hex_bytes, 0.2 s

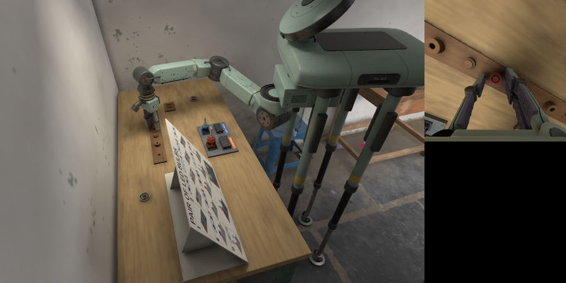R -297 743 994, 0 100 0, -71 0 71, 40. Base. Camera 1657, -2 65 76, 100 3 0

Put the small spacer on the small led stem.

800800800800800800D58800800800
